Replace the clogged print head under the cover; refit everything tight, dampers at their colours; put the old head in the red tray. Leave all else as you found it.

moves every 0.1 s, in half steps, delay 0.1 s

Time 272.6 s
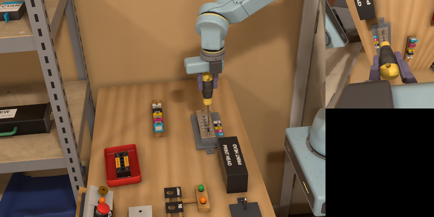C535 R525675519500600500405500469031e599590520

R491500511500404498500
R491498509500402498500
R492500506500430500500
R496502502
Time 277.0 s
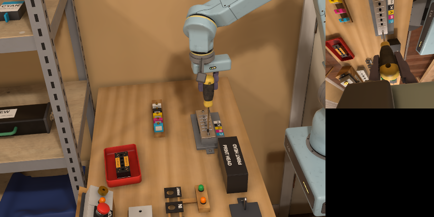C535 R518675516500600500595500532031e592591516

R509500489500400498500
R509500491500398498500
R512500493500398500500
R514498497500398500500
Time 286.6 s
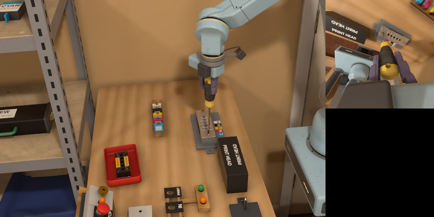C535 R524676514499600501449499586031e597590517

R488508493498600500500
R488508495500602500500
R486508499498602500500
R484508501498606500500
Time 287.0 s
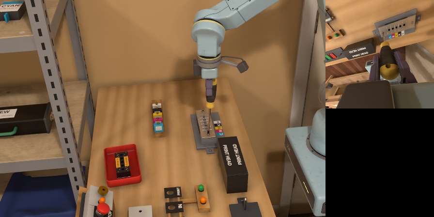C535 R521676514500600501531499595031e595591516

R486508503498608500500
R488508507498604500500
R489508509498606502500
R491508511498606500500
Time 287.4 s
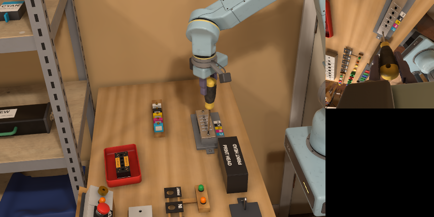C535 R519676515500600500584500555031e592591515

R493508512500606502500
R497508512500606502500
R499508514500606502500
R501508514500604502500
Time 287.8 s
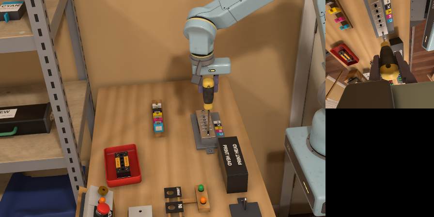C535 R518676518500600500598500480031e591592514

R501508512500582502500
R500508506500542500500
hold
hold
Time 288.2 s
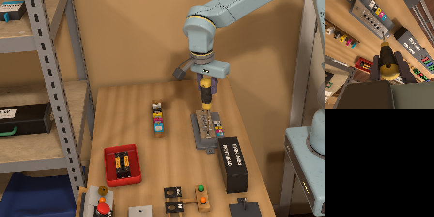C535 R518676519501600500584499445031e591592513

R500498500
R500490498500494502500
R498488494500458502500
R497494488500418500500
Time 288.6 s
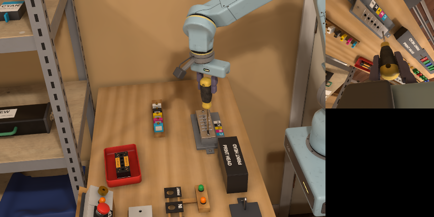C535 R518675519500600500590500457031e592592514

R499500486500400498500
R501500486500398498500
R503498488500398498500
R505500488500398500500
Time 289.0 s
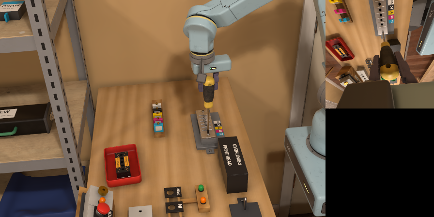C535 R518675516500600500595500532031e592591515

R509500489500398500500
R511500491500396498500
R512500493500396498500
R514500497500400500500
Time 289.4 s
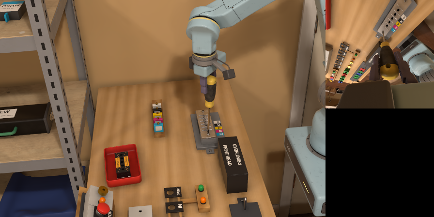C535 R520675514500600500546500589031e594591516

R516498499500400500500
R514498501500402500500
R512500503500402498500
R510500505500402498500
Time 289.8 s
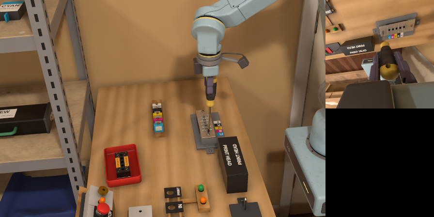C535 R523675514500600500473500596031e597590517

R508500507500404500500
R509500509500404500500
R509498509500408500500
R507500512500404500500
